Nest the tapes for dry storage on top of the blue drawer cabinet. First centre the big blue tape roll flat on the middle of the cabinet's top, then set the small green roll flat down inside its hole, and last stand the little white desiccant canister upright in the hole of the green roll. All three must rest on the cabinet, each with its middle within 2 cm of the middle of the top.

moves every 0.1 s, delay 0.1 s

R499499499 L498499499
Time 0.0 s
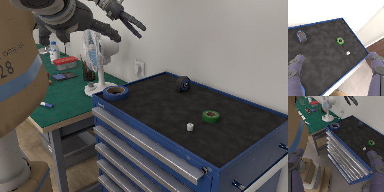C525 R467535392502553585600496500126t500426646i500574647e432507286 L497555509576563482511461409126t500575646i500426647e401514555

hold
R498499499 L499499499498499500500
L500499498496497501500
L501500496493496502500
L502501494490494504500
L503501493487492505500e512501501
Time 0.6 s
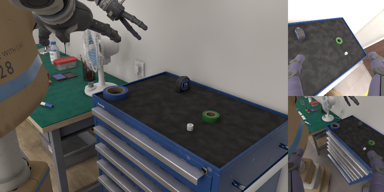C525 R467535392502553585600496500126t500426646i500574647e432507286 L498555508575564481518453414126t500575646i500426647e403515555

L503502491484490505500e512501500
L503503490482488506500e513503501
L504504489479486508500e516506502
L504505489476484509500e517509501
L504506488474482511500e518510501
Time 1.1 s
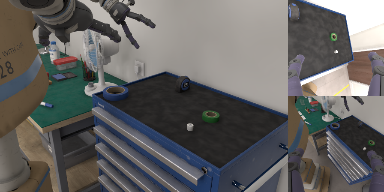C525 R467535392502553585600496500126t500426646i500574647e432507286 L500558502571566475544431443126t500575646i500426647e410517556

L504506488472480512500
L504507488469477514500
L503508488467475515500
L503509489466473517500
L502510491464471519500e512520500
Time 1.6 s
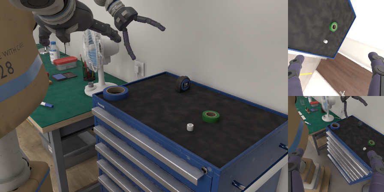C525 R467535392502553585600496500126t500426646i500574647e432507286 L503564496564568465576438519126t500575646i500426647e418523556

L501512493462469521500
Re501501500 L501512496462468522500e507527500
L499513500462466524500e502519500
L498514502461464526500e499523499
L497514505462463526500e495522499
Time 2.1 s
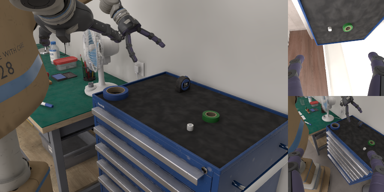C525 R467535392502553585600496500126t500426646i500574647e432508286 L504570494559567455559502581126t500575646i500426647e421538556

L496516509462461528500e491521499
L494517513462460529500e490521498
L493517517463460528500e485520498
L491518519465460528500e483518498
L488518522466459528500e482516497
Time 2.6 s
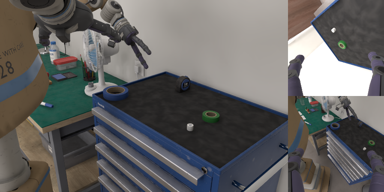C525 R467535392502553585600496500126t500426646i500574647e432508286 L502580502558566452476570568126t500575646i500426647e414550555

L486517524467460527500e480513497
L485517526469461526500e478510497
L483518527471461525500e478508497
L481516527473462524500e478505497
L480514527475464521500e479504496
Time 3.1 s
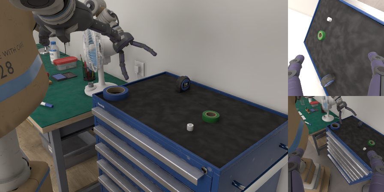C525 R467535392502553585600496500126t500426646i500574647e432508286 L493591519558569457419555478126t500575646i500426647e402556553

L480512526478467519500e480503496
L480511524480470517500e481502496
R499499499 L480510523482471515500e482498497
L482507520485475513500e484497497
L483505517487478511500e487496498
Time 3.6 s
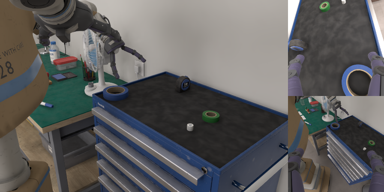C525 R467535392502553585600496500126t500426646i500574647e432507286 L484597531559572463432519429126t500575646i500426647e391557551

L485504515490481509500
L487503512492486507500
L490501508494490505500e495498499
L494500504497493503500e496496500
L497499502499496502500
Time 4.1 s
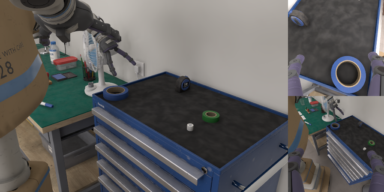C525 R467535392502553585600496500126t500426646i500574647e432508286 L478599537559574468452500412126t500575646i500426647e386556550

hold
hold
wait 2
L498498498
L498497497
L498497498
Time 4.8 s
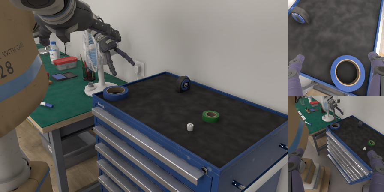C525 R467535392502553585600496500126t500426646i500574647e432508286 L478599537558575468452500412126t500575646i500426647e386556550

hold
hold
L498501500t500498500i500503500
L497504502t500488500i500512500
L495507503t500488500i500512500
L494509504t500489500i500511500
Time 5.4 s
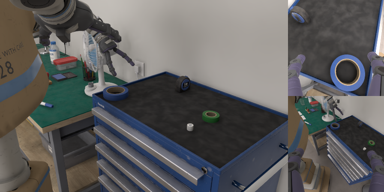C525 R467535392502553585600496500126t500426646i500574647e432508286 L477601538558574468452500412113t500565646i500436647e385556549

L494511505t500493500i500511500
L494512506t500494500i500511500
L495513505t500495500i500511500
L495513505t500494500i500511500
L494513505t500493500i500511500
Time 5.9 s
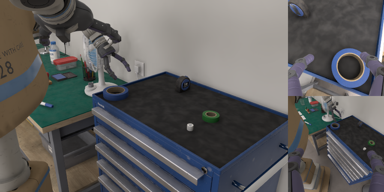C525 R467535392502553585600496500126t500426646i500574647e432508286 L475608541558574468452500412088t500555646i500451647e383558548

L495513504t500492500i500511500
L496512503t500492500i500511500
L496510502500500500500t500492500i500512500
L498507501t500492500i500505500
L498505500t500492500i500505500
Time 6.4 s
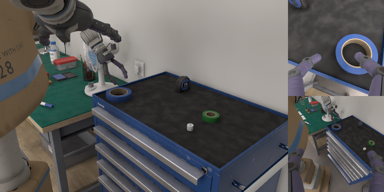C525 R467535392502553585600496500126t500426646i500574647e432508286 L473615543559574468452500412061t500543646i500466647e382560547

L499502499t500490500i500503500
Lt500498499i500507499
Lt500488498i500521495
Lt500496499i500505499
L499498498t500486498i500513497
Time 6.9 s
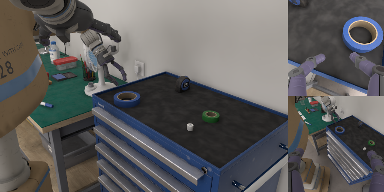C525 R467535392502553585600496500126t500426646i500574647e432508286 L473616543558574468452500412038t500533645i500478645e383561547

L503498493t500501501i500489502
L509498487
L515498480500500499500
L519498476
L519498475
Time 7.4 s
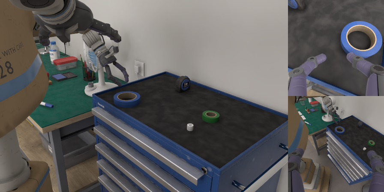C525 R467535392502553585600496500126t500426646i500574647e432508286 L480616536559574468452500412045t500531646i500470646e386563547

L518498477
L513498482
L509498486
L504498492
hold
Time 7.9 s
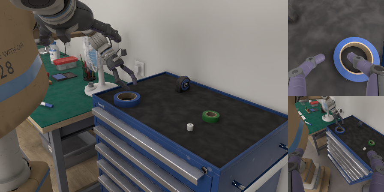C525 R467535392502553585600496500126t500426646i500574647e432508286 L487616527559574468452500412045t500531646i500469646e391564548

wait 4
L499499500
hold
hold
hold
L499505499t500495500i500505500
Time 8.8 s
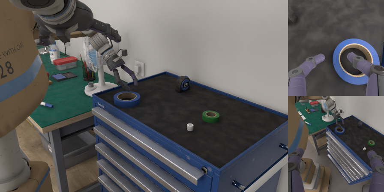C525 R467535392502553585600496500126t500426646i500574647e432508286 L487616527559574467452500412045t500531646i500469646e392564548

L499513499
L499516499t500495500e501503499
L499514499t500495500i500504500
L499511499501500500500t500495500i500504500
L499507499t500495500i500504500
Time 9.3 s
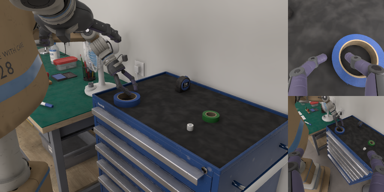C525 R467535392502553585600496500126t500426646i500574647e432508286 L487624527559574468452500412032t500524646i500475646e392566547

L499503499t500495500i500504500
Lt500495500i500504500
Lt500495500i500504500
Lt500495500i500504500
Lt500495500i500504500
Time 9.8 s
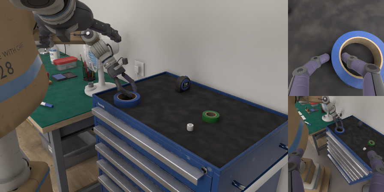C525 R467535392502553585600496500126t500426646i500574647e432508286 L487625527559574468452500412019t500516646i500481646e392567547

Lt500495500i500504500
Lt500495500i500504500
Lt500497498i500505498
L499497499t500491495i500515494
L499491499t500485492i500524489
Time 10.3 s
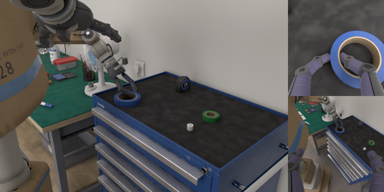C525 R467535392502553585600496500126t500426646i500574647e432508286 L487625527559574468452500412013t500513646i500483647e392567547

L501483499t500484492i500524489
L510476497500499500500t500484492
L521475495t500483492
L537482491499498500500
L549491488499498500500
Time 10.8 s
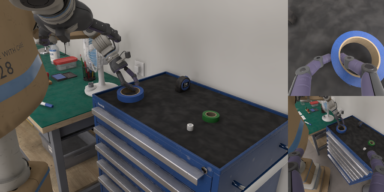C525 R467535392502553585600496500126t500426646i500574647e432508286 L496615525559574469453500412011t500512645i500485645e401562551

L550496489500498500500
L548497492500497500500
L548497493500497499500e548515486
L551498490500497499500e552525476
L552499486
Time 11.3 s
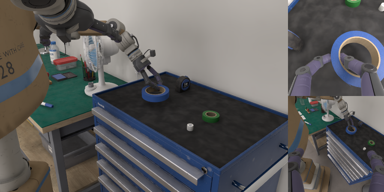C525 R467535392502553585600496500126t500426646i500574647e432507286 L521615521560574471457500410010t500512645i500485645e428564547

L548499487500498500500
L540504489500498500500
L529511491501497500500
L517516494501497499500
L507518497500498499500
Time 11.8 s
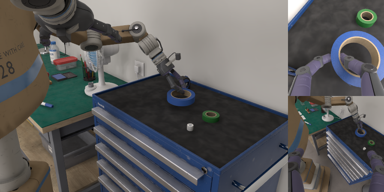C525 R467535392502553585600496500126t500426646i500574647e431507286 L543620515561575474461500408010t500512645i500485645e446568535

L500515499500498500500
L499508499
L499503499
hold
L498499499
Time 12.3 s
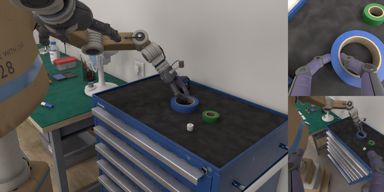C525 R467535392502553585600496500126t500426646i500574647e432507286 L544625515562575475463500407010t500512645i500485645e446570534

hold
Lt500485493i500520491
Lt500493498i500509497
L499497499t500501500i500499500
Lt500503500i500498500
L499496499t500504500i500496500
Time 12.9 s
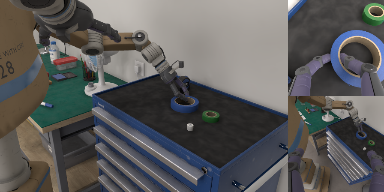C525 R467535392502553585600496500126t500426646i500574647e432507286 L544625515562575475463500407015t500515646i500483646e446570534

L498490499t500515500i500488500
L498482499i500487500
L502475494500499500500i500492500
L506469486500497500500t500503500
L514473474500495500500
